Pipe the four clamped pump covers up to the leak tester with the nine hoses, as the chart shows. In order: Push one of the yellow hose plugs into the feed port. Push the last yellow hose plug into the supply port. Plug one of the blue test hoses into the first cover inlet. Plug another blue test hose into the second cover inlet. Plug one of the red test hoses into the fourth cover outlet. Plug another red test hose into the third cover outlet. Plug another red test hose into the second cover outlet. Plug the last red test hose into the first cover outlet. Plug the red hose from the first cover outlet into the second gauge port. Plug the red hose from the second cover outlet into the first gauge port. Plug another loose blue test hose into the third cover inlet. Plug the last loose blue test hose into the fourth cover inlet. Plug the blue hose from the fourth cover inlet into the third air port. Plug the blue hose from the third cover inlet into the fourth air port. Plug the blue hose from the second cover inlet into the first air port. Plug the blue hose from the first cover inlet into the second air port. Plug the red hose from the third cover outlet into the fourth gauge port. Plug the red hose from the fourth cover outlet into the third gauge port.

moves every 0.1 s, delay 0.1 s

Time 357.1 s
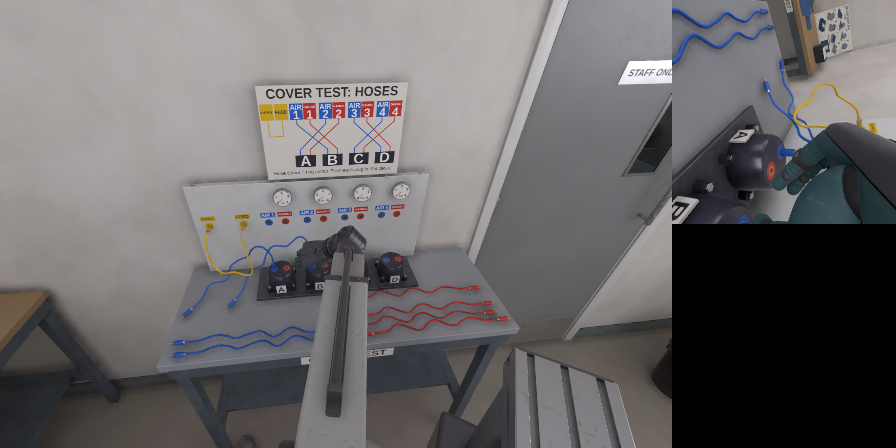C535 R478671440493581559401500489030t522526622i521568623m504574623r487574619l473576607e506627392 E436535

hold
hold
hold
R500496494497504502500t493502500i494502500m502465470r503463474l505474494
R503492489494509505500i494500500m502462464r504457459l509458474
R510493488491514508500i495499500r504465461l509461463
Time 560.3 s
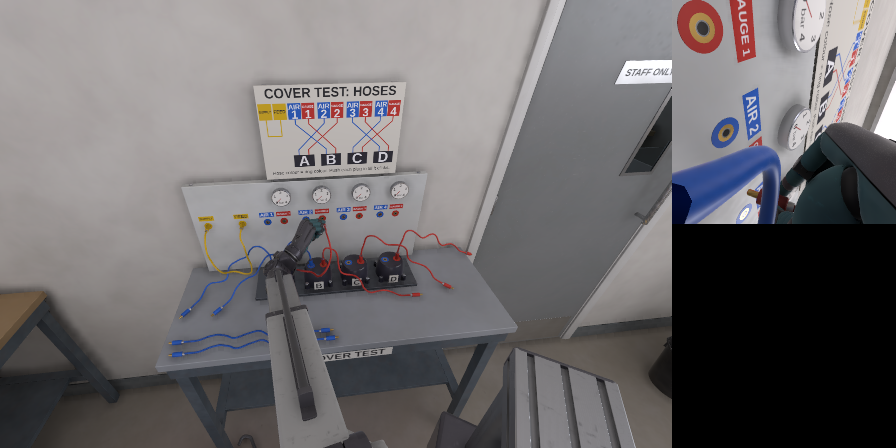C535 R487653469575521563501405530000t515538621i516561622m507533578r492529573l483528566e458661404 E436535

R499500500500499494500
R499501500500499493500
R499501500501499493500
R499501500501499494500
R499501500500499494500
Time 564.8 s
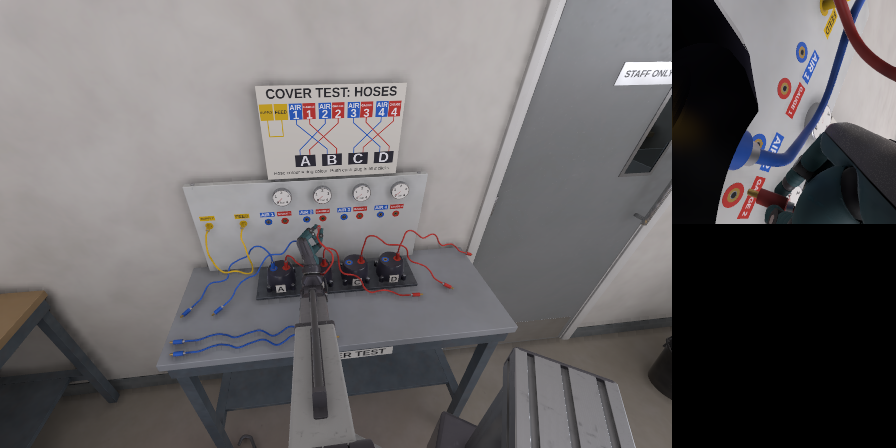C535 R484658464553463577422444527000t515538621i516561622m507533578r492529573l483528566e483679394 E436535

hold
hold
hold
R499500500504498495500
hold
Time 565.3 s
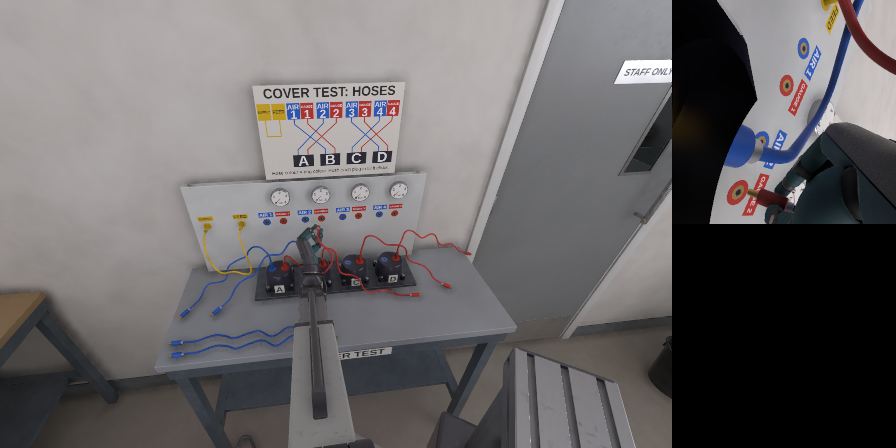C535 R482656467554464576422444528000t515538621i516561622m507533578r492529573l483528566e481676396 E436535

hold
R500494497
R500488494503499498500
R500484491503500500500
R500485491502500503500
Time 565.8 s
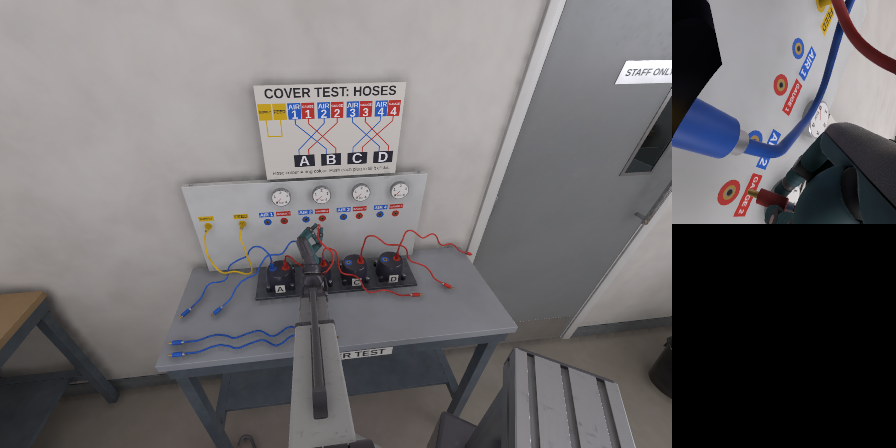C535 R483653466552462576421445527000t515538621i516561622m507533578r492529573l483528566e482675395 E436535

R499488493501501507500
R499492495501501510500
R499494497500502511500
R500494497500502511500
R499494497500502511500
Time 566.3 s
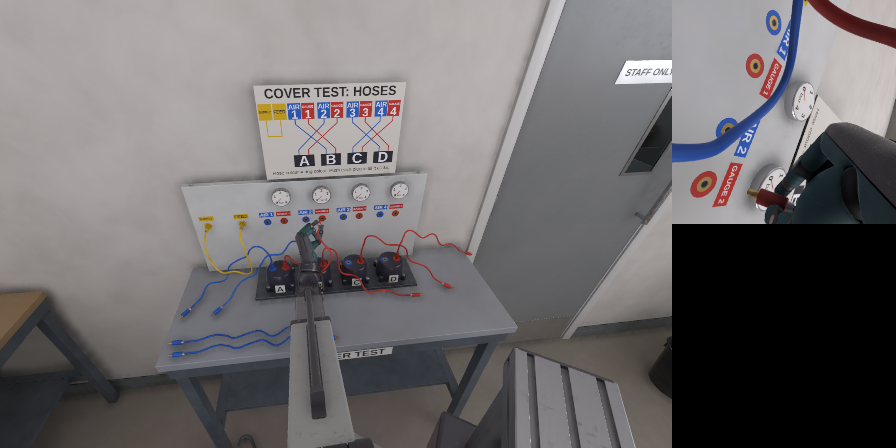C535 R484648462559468574430434527000t515538621i516561622m507533578r492529573l483528566e478670393 E436535

R499494497500502511500
R500495498500502512500
R499496498500501511500
R499496498500501511500
R500497499501501511500
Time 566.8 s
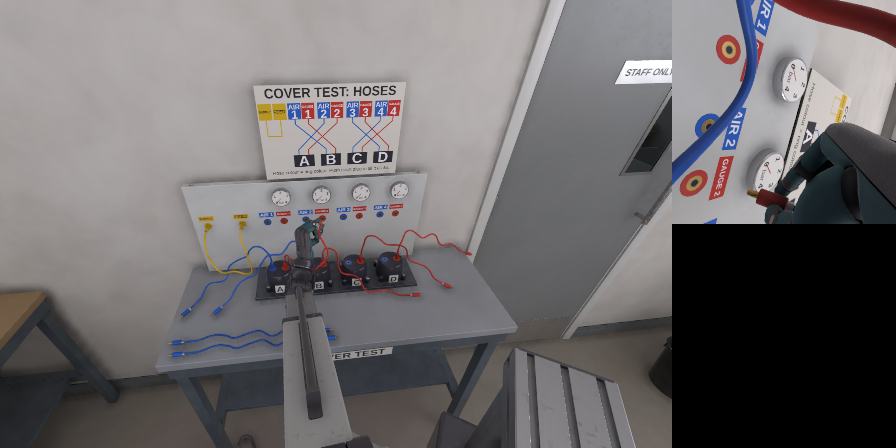C535 R484646461566481572446421529000t515538621i516561622m507533578r492529573l483528566e473666392 E436535

R499499500501501511500
R499500501502501511500
R499501501502501511500
R499501501502500511500
R499501501502500511500
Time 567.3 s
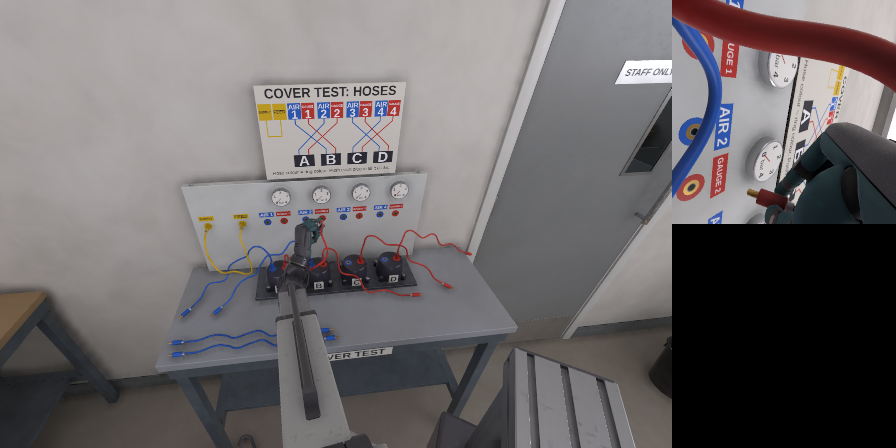C535 R485645461570492571462412528000t515538621i516561622m507533578r492529573l483528566e468663393 E436535

R499501501502501512500
R500500502502502512500
R500500501502501511500
R499501501503501511500
R499501501502502511500
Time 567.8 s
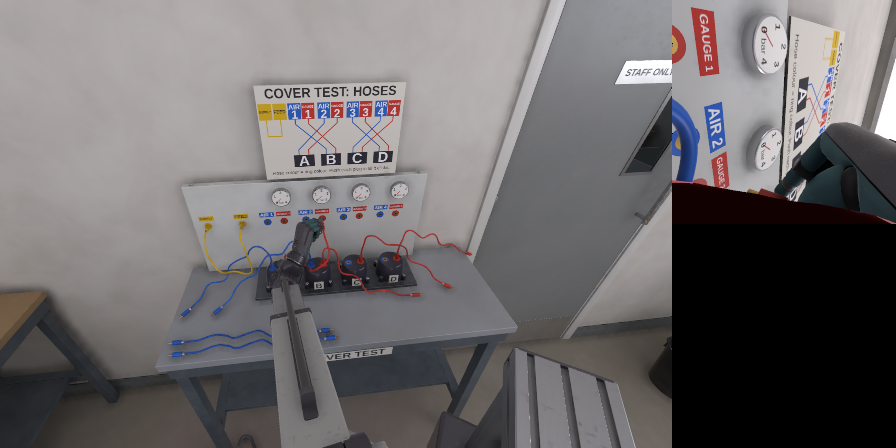C535 R485646462571505570482405524000t515538621i516561622m507533578r492529573l483528566e463661394 E436535

R499501502502502511500
R500501501503501511500
R500500501503501511500
R499500501502502511500
R499501501502502511500
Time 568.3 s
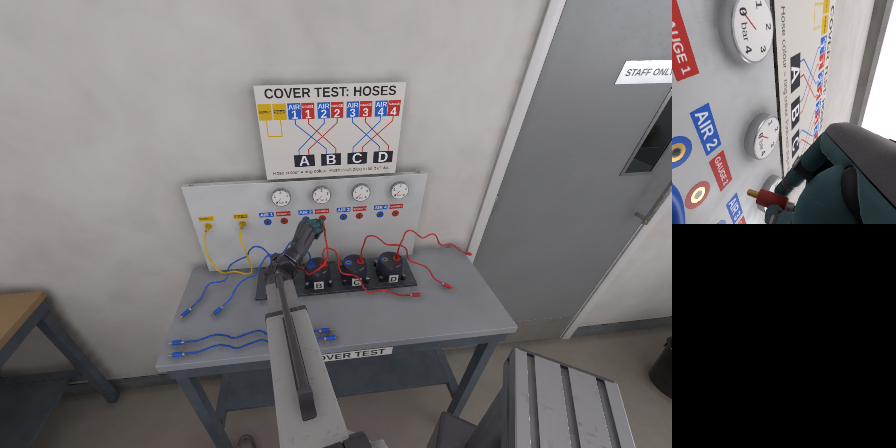C535 R486647462570517569504402519000t515538621i516561622m507533578r492529573l483528566e459658397 E436535

R499501501502502511500
R500501501502502511500
R500500501503502511500
R500500501503503511500
R500501501502503510500
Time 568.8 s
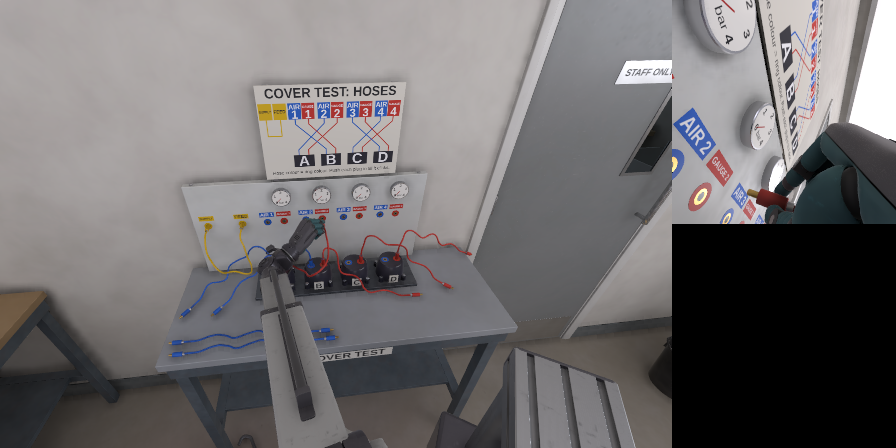C535 R486648462568528568525404514000t515538621i516561622m507533578r492529573l483528566e455655399 E436535

R499501501502502510500
R499501501503502511500
R500501502503503511500
R500501502502503511500
R499502504501503510500
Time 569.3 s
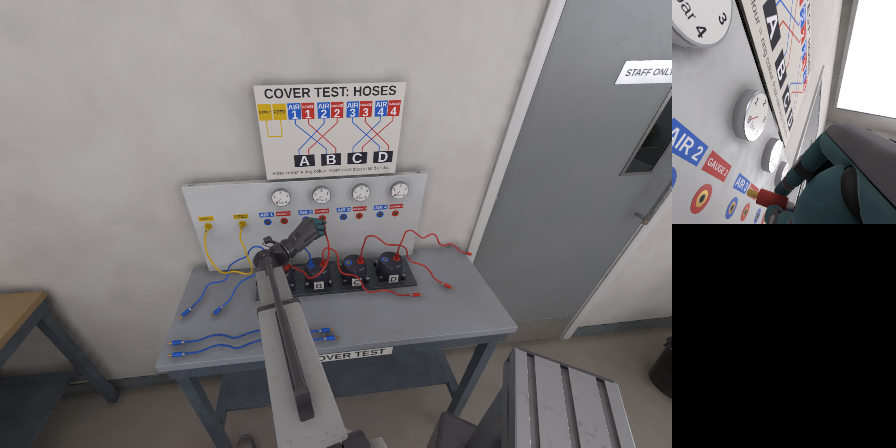C535 R486649463564538567544411508000t515538621i516561622m507533578r492529573l483528566e452650402 E436535

R499503505500503510500
R498505508500502510500
R498506509499502509500
R498505509499502508500
R498504507499502507500
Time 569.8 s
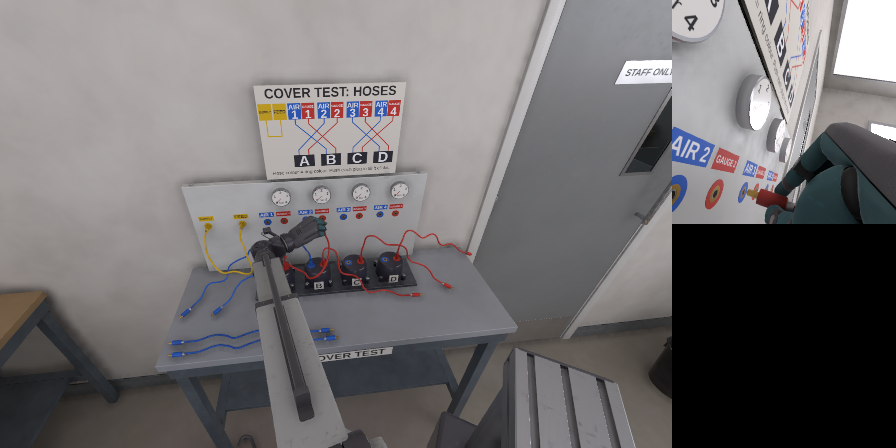C535 R486651466560548565559419505000t515538621i516561622m507533578r492529573l483528566e450646407 E436535

R498502504499501505500
hold
R499500500
hold
R499500501
R498500506499501500500
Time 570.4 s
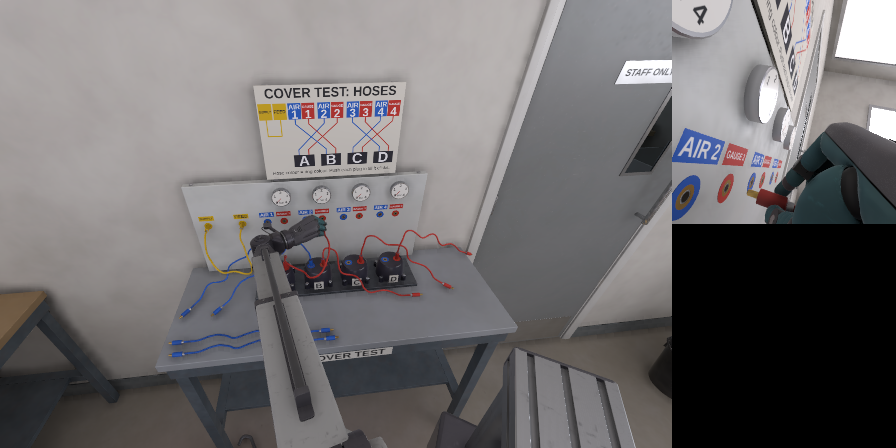C535 R486653468557554562566425505000t515538621i516561622m507533578r492529573l483528566e449644409 E436535

R498501511498503500500
R497501513497503500500
R497501513498502499500
R497500510499501499500
R498500506
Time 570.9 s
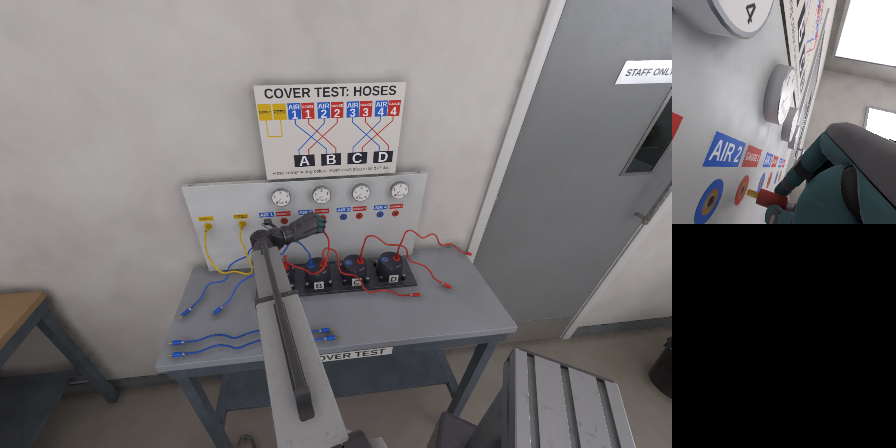C535 R485654473559556559566425505000t515538621i516561622m507533578r492529573l483528566e448644416 E436535

R499499503
R499500501500500500500
R498500501
hold
hold
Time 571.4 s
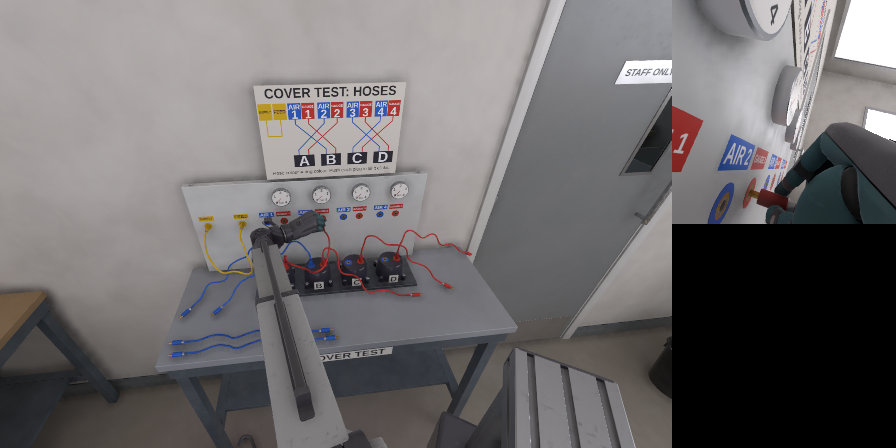C535 R485654475559556558566425505000t514538621i516561622m507533578r492529573l483528566e447644418 E436535

R499500502
R498500504
R498500505
R498501505
R498501506
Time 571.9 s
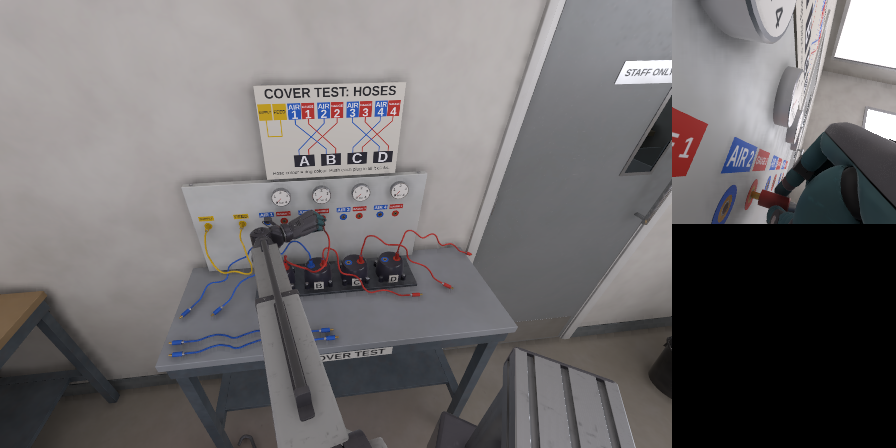C535 R485653475559556558566425505000t513538621i516561622m507533578r492529573l483528566e447644419 E436535

R498501506
R498501505
hold
hold
R499501501
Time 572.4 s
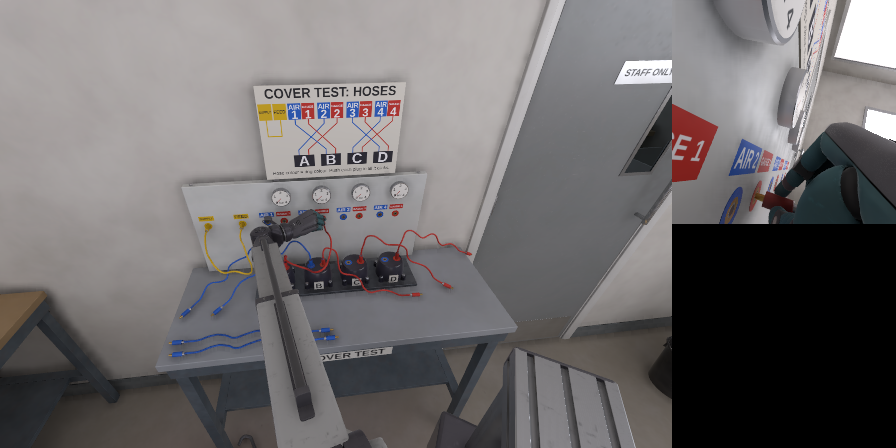C535 R485654477560556558566425504000t512539621i516561622m507533578r492529573l483528566e447644420 E436535

R499501499
R498501499
R497500500
R497499501
R497500503
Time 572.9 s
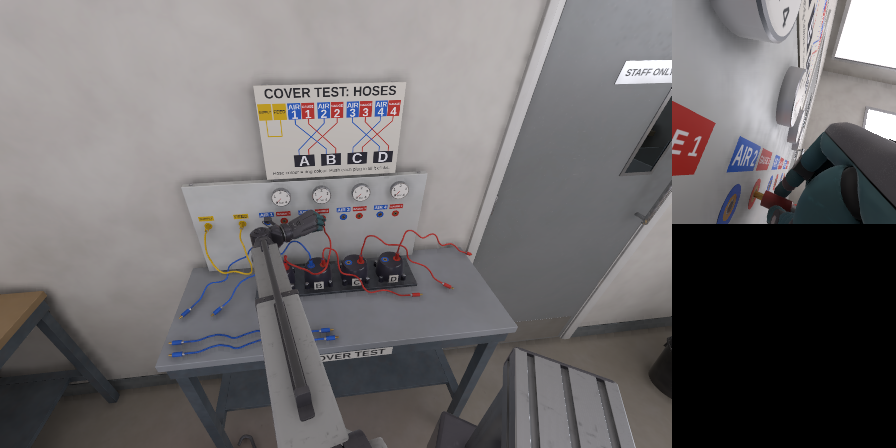C535 R485654476559556558566425505000t513538621i516561622m507533578r492529573l483528566e447644419 E436535

R498500504
R498500505
R498500506
R497501506
hold
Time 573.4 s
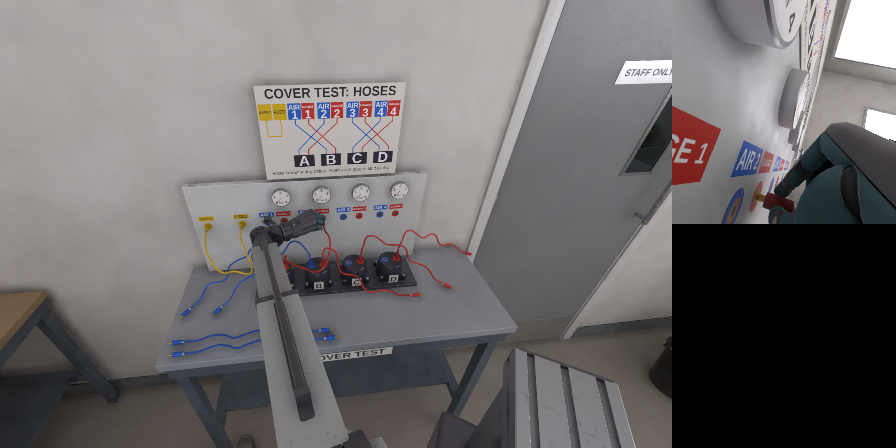C535 R484653477560556558566425505000t512539621i516561622m507533578r492529573l483528566e446644421 E436535

Rl500500505
hold
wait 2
R499501501
R499501499l502501501
R501501500
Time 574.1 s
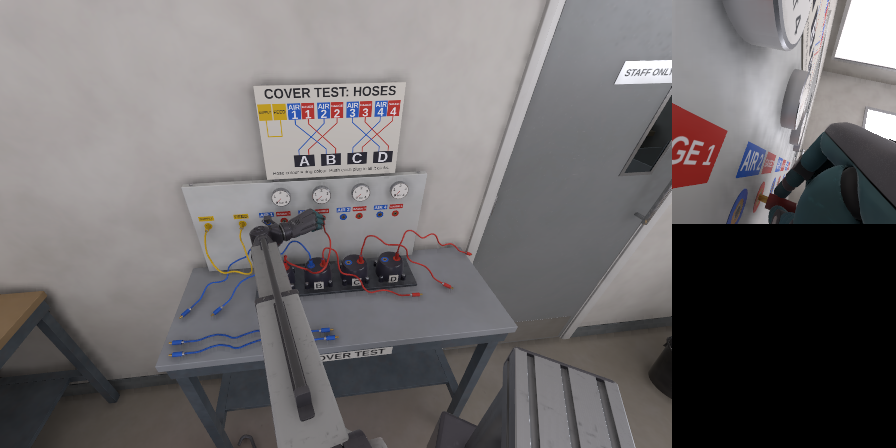C535 R484653477559556558566425505000t512539621i516561622m507533578r492529571l482528571e446644421 E436535

R502500501
R501499502
R499500503
R499500504
R499500505
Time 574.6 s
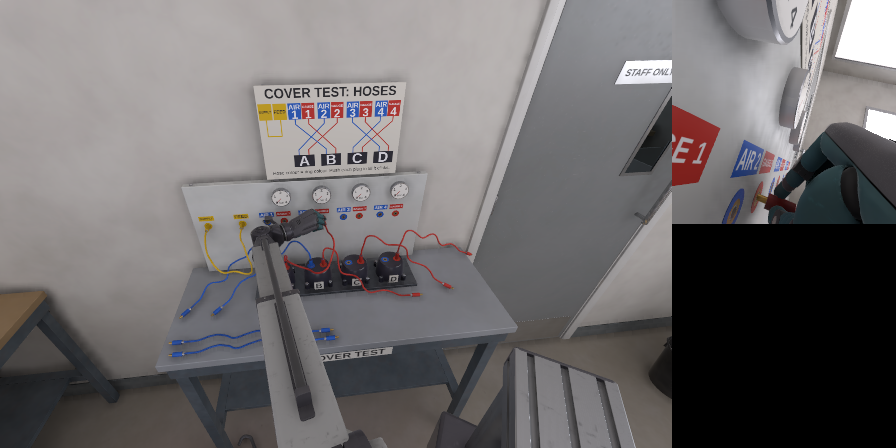C535 R485653477559556558566425505000t512539621i516560622m507533578r492529571l483528571e447644420 E436535

R498500506
R498501506
hold
R499500501
hold
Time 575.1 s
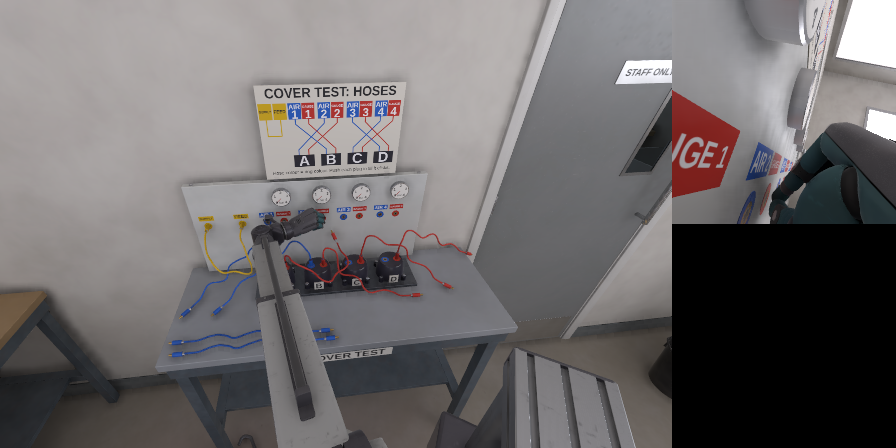C535 R485654479559556558566425505000t515543619i517554620m507534578r492529571l483528571e447644422 E436535

hold
hold
hold
R499499499
hold
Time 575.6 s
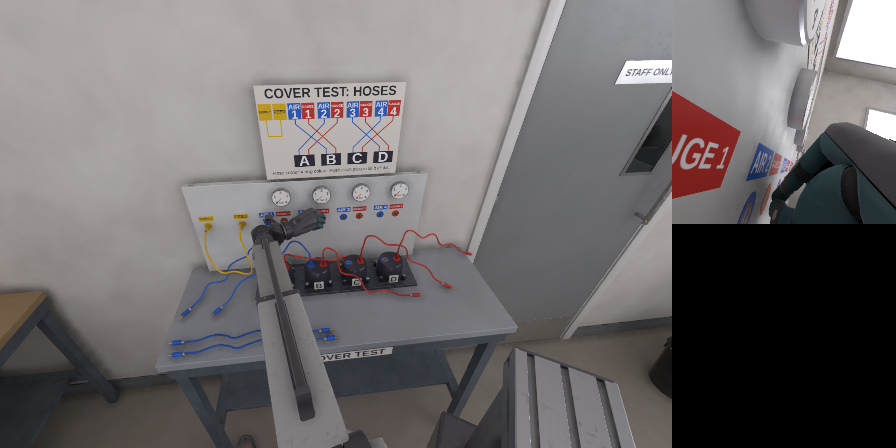C535 R485654479559556558566425505000t515543619i517554620m507534578r492529571l483528571e447644422 E436535

hold
hold
hold
R500499490t500493503i499506501m500502508r499502506l500503500
R502498478t501489503i499509502
R503495466500499500500t500488503i498510502r499502506
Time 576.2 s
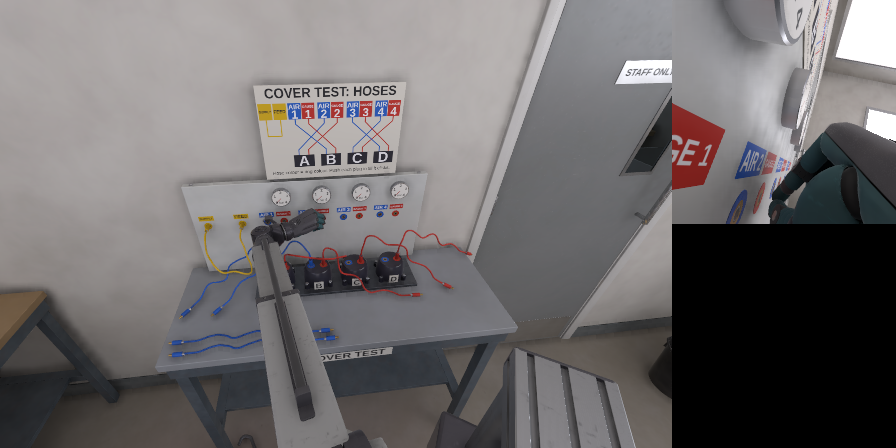C535 R485653476559556558566425505000t515541620i517556621m507534580r492530573l482529571e447644420 E436535

R504492462500497499500t500492501i499507501m500501504
R504489467502492497500m500501502l501502500
R503487477504486496500
R502488488505482495500
R501491495504479494500
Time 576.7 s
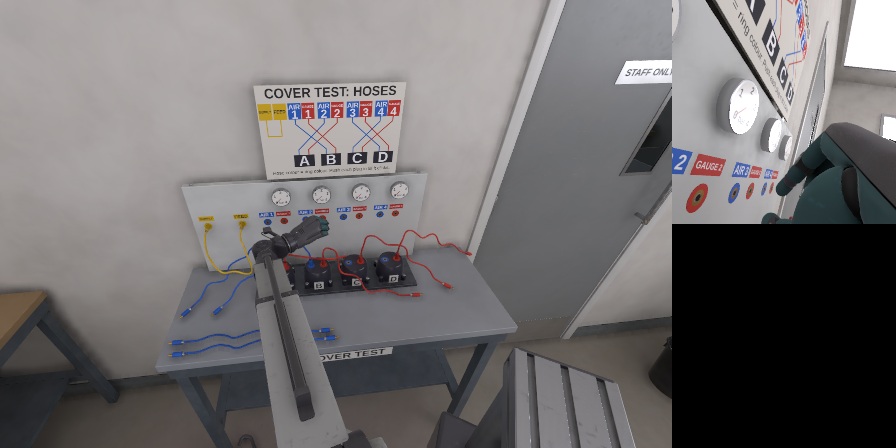C535 R487648461552551569561422512005t515531622i515565622m507536586r491532578l481532571e453641399 E436535

R501494499503478494500
R501496501502478494500
R501496500500478495500
R501496499498478495500
R502494497496479495500
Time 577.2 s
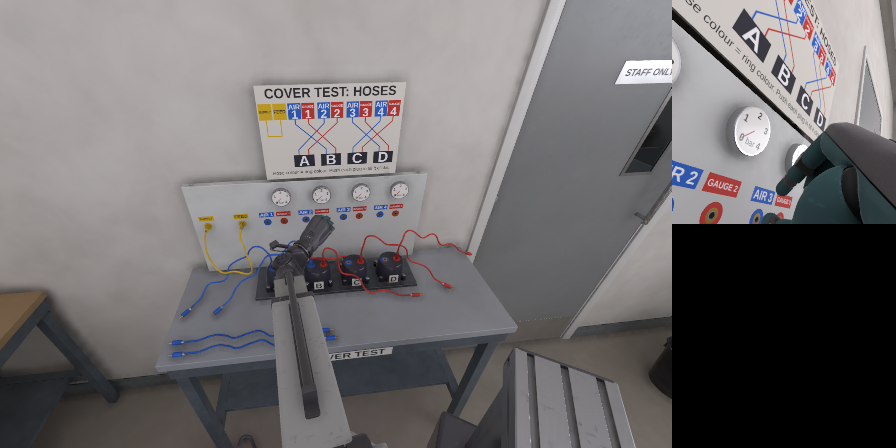C535 R487645461526545586545416531005t515531622i515565622m507536587r491532578l481532571e469642385 E436535

R502493498494479495500
R502492500492479495500
R502492502492481496500
R501495502494488498500
R500498501498496499500
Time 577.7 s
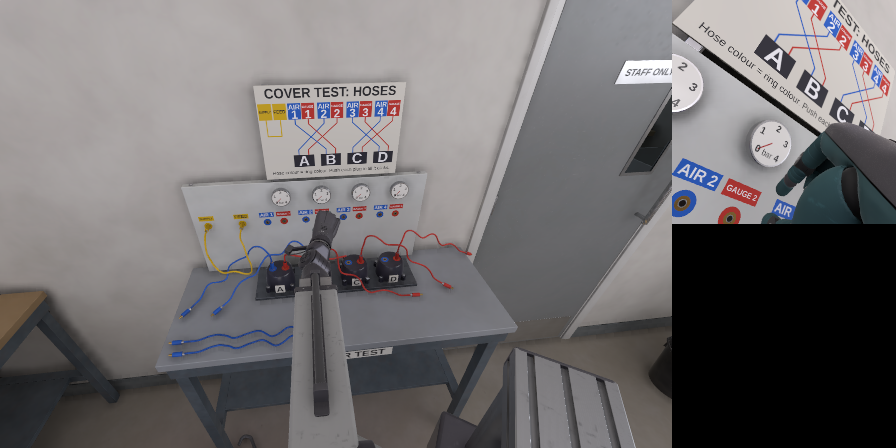C535 R488642460499554584523418553005t515531622i515565622m507536587r491532578l481532571e486635378 E436535

hold
hold
hold
hold
R499500501499499500500
R500501502496496500500
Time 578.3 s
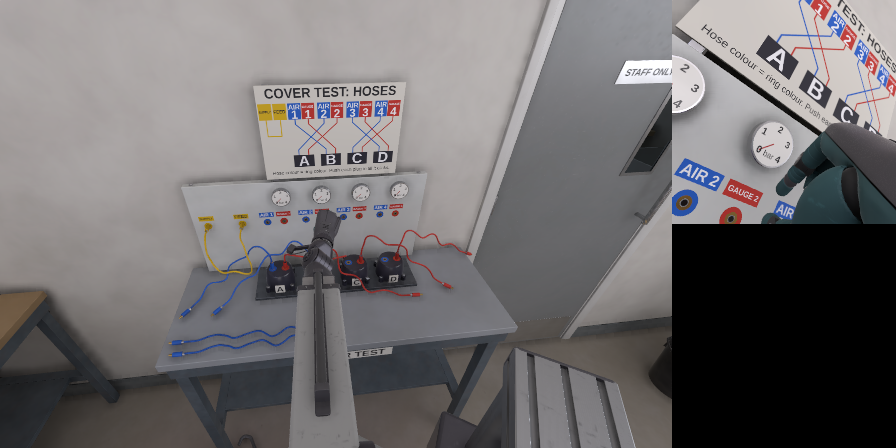C535 R488641460498555584522419554005t515531622i515565622m507536587r491532578l481532571e488634378 E436535

R502502502492492501500
R504503500489489501500
R504503498488489501500
R503503497490491501500
hold
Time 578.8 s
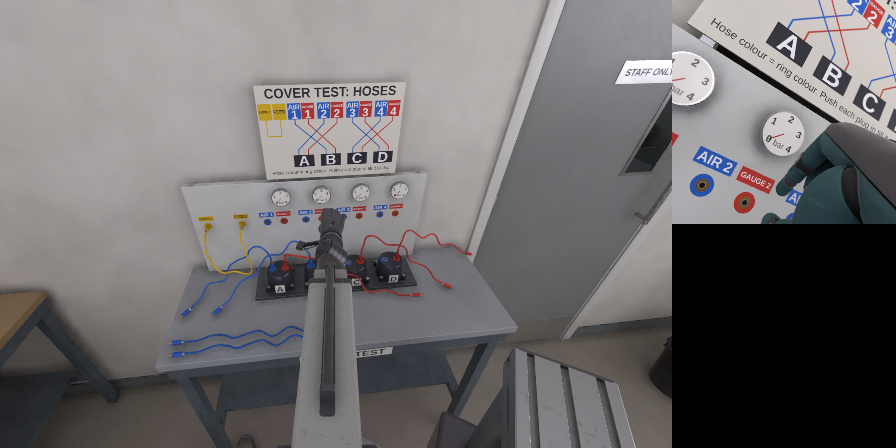C535 R489643460485568572514429569005t515531622i515565622m507536587r491532578l481532571e495629380 E436535

R499500499
hold
hold
R500502499495495499500
R500504499490491499500
R501505501488490498500
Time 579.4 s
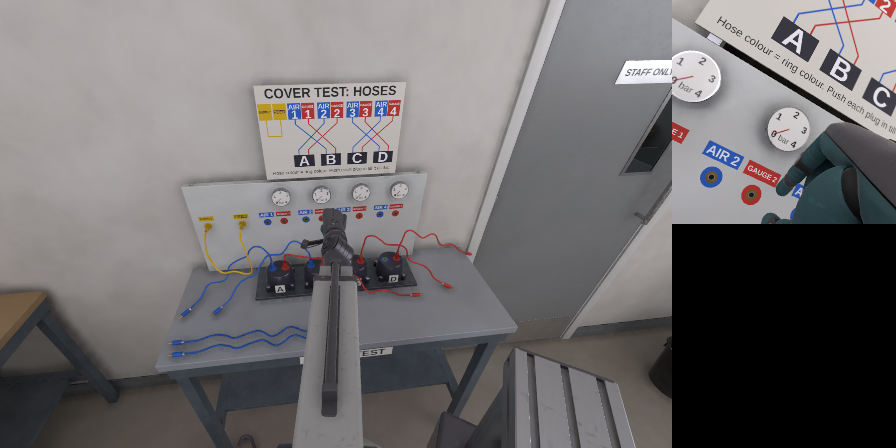C535 R489644459481571568510433573005t515531622i515565622m507536587r491532578l481532571e498627380 E436535

R500505502488491497500
R501505503487492495500
R500505503487493495500
R500504503488494496500
R500503503490496497500
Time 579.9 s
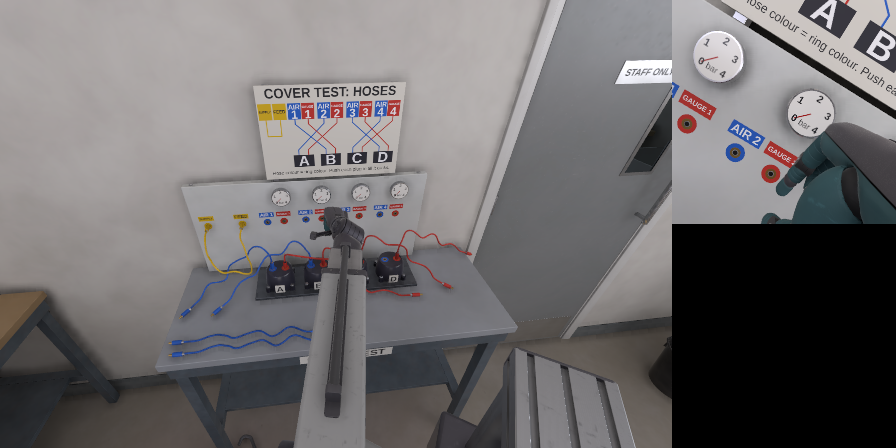C535 R490648459477585547494451587005t515531622i515565622m507536587r491532578l481532571e504619388 E436535

R500502502494498498500
hold
hold
R503497495495499500500
R508495491490498500500
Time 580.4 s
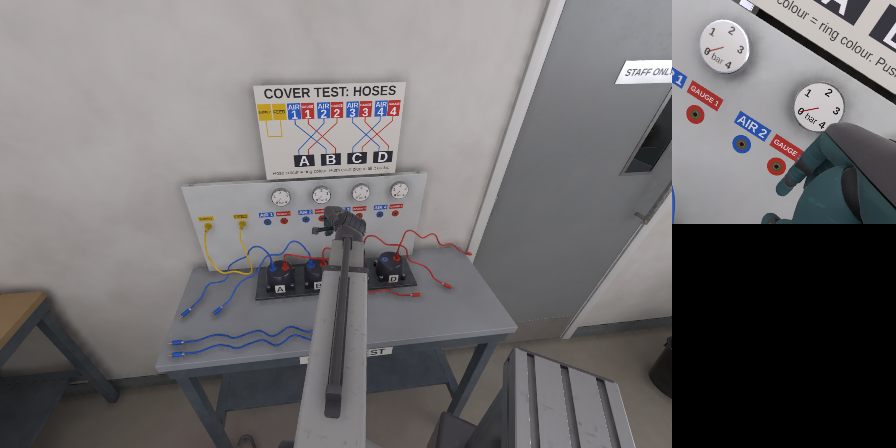C535 R490649460478590537489460591005t515531622i515565622m507536587r491532578l481532571e505616392 E436535

R512494488486498499500
R512494488484499499500
R512494488483500499500
R511494488484500499500
R510495490486501499500
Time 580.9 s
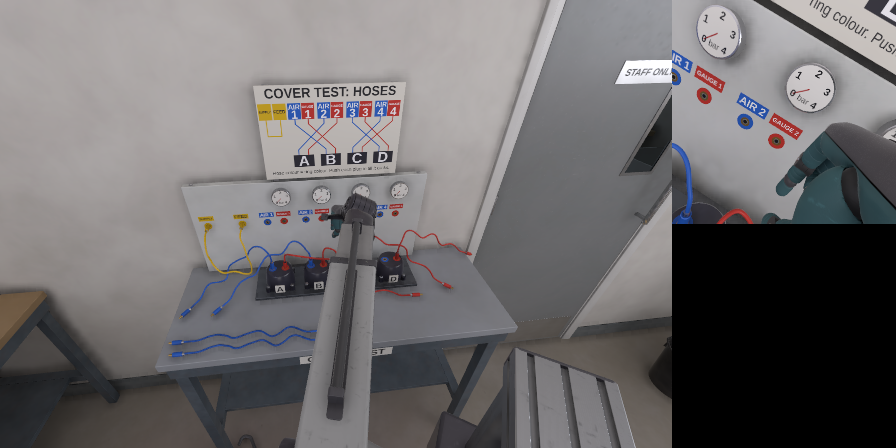C535 R497646452478597511487486598005t515531622i515565622m507536587r491532578l481532571e511607395 E436535

R508496492488501499500
R504498495492500499500
R500499498497500499500
hold
hold
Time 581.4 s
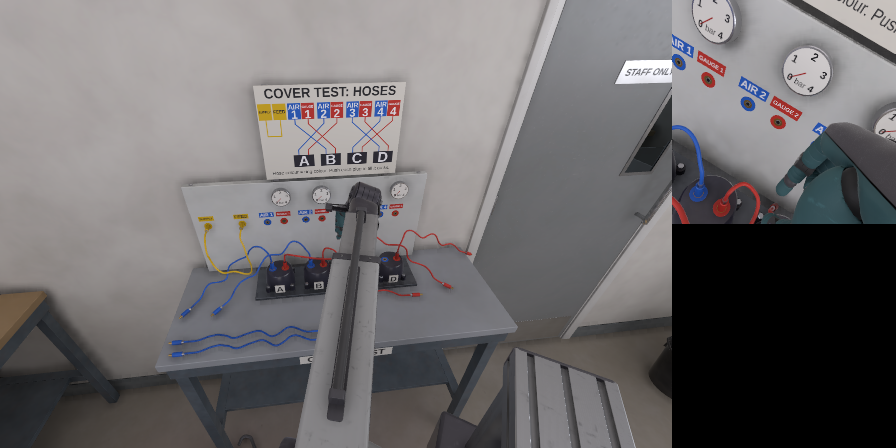C535 R500645449479598497488500599005t515531622i515565622m507536587r491532578l481532571e514601399 E436535

R500503504500495499500
R502507507499490498500
R504511509499487497500
R505513510499485497500
R505514511499484498500
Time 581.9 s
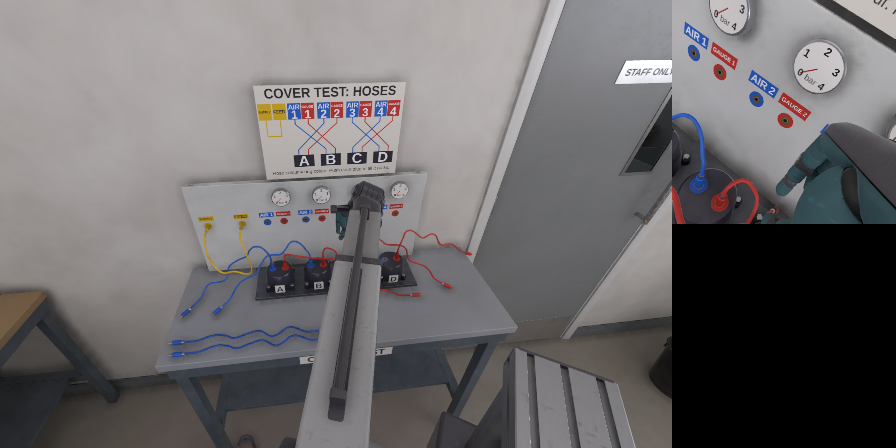C535 R502649452483598494474502596005t515531622i515565622m507536587r491532578l481532571e516602403 E436535

R504513511499484498500
R504513510500484499500
R505513509501484499500
R505513509502484499500
R505512509502484500500
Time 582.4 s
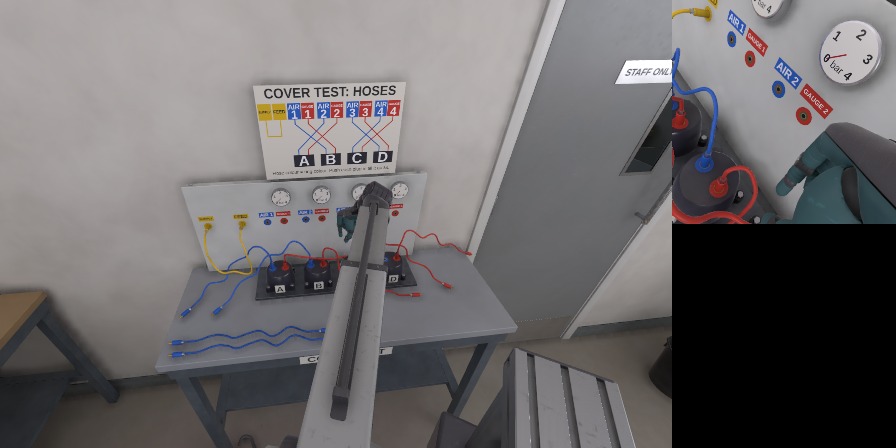C535 R505656457488599490447503584005t515531622i515565622m507536587r491532578l481532571e523608415 E436535

R504510508502486500500
R503508506502490500500
R501504503501495500500
hold
hold
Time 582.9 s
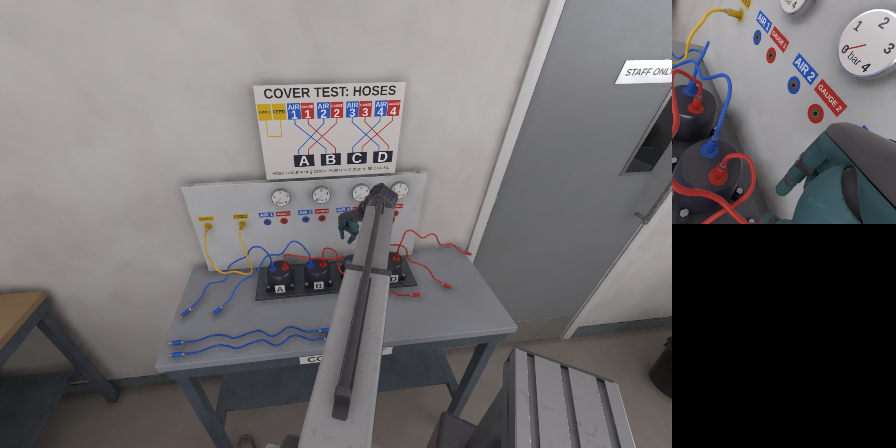C535 R507660460490599490432500573005t515531622i515565622m507536587r491532578l481532571e528612422 E436535

R497506499
R497512498
R497516498
R497516498
R497515499
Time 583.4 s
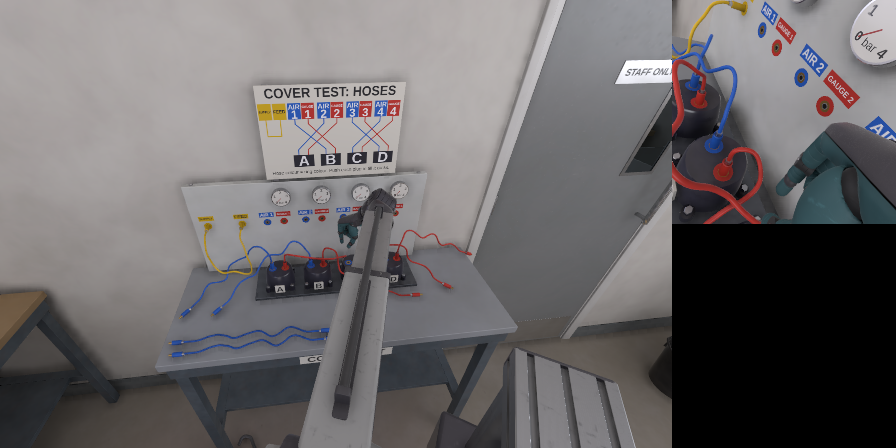C535 R507665460490599490432500573005t515531622i515565622m507536587r491532578l481532571e528616422 E436535

R497512498
R498507499
hold
hold
hold
R498507501
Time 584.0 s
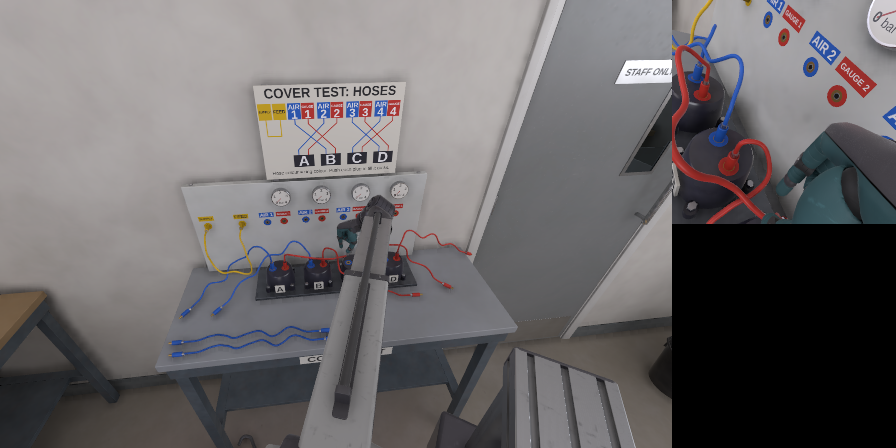C535 R506670459490599490432500573005t515531622i515565622m507536587r491532578l481532571e527621422 E436535

R498514502
R497518503
R497518503
R497516501
R498513500
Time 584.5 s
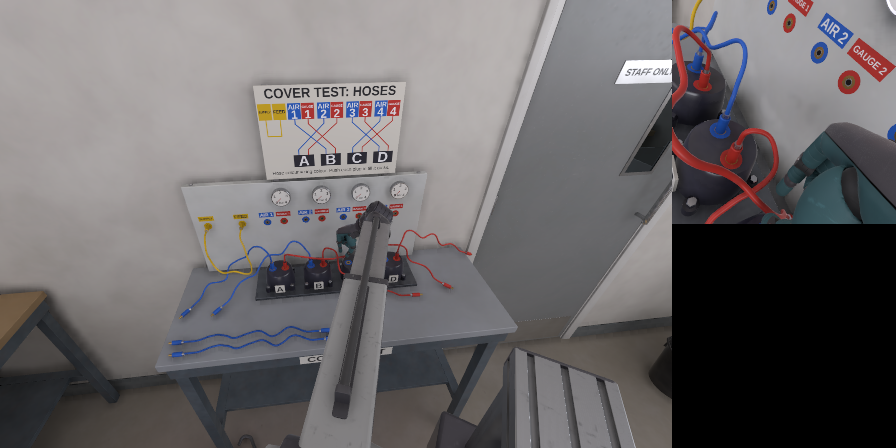C535 R505676460490599490432500573005t515531622i515565622m507536587r491532578l481532571e527627423 E436535

R498511499
R498510499
R498506499
hold
hold
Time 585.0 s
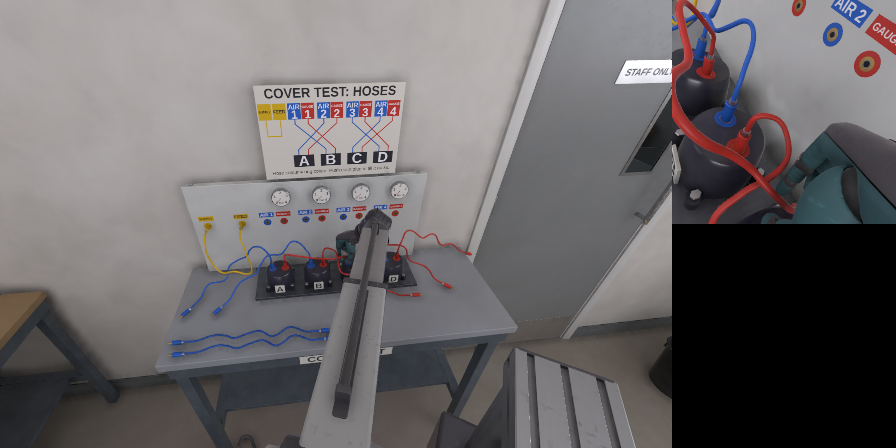C535 R505683460490599490432500573005t515531622i515565622m507536587r491532578l481532571e526632423 E436535

R499497500
R499495500
R499496500
hold
hold
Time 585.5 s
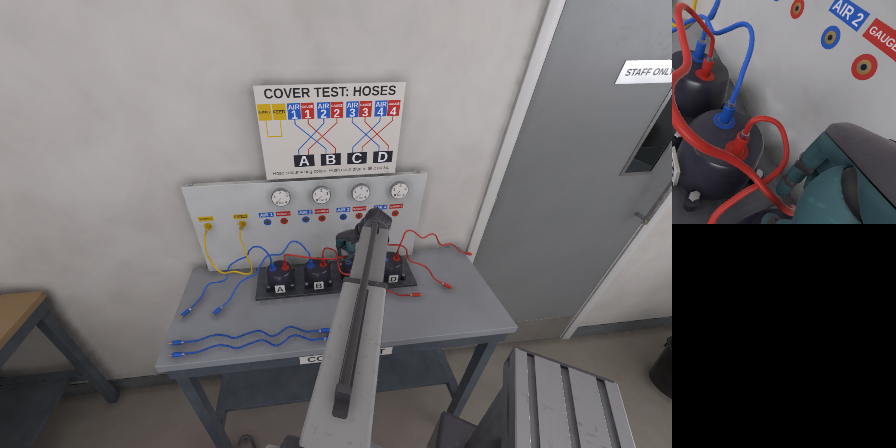C535 R505681460490599490432500573005t515531622i515565622m507536587r491532578l481532571e526631423 E436535

hold
hold
Rt501508500i504496500
Rt505527491i505481495
Ri504482495
Ri502488496
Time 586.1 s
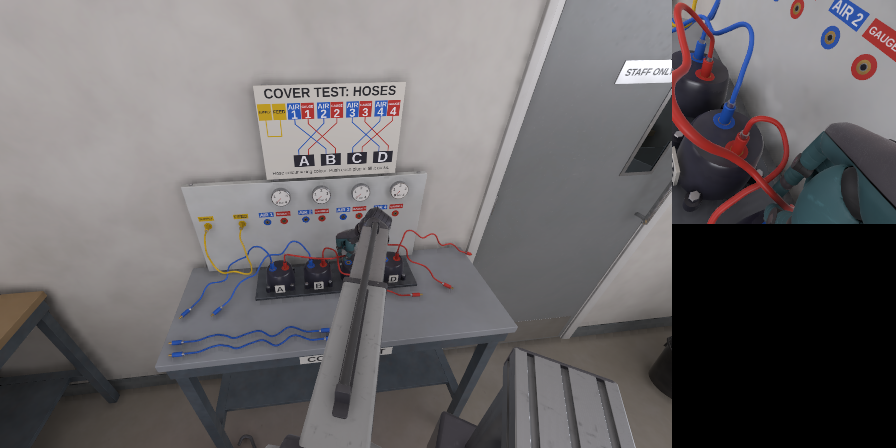C535 R505681460490599490432500573000t517543620i520555621m507537587r491532578l481532571e526631423 E436535

Ri500491496
Ri500490495
Ri499489495
Ri499487494
Ri498486493
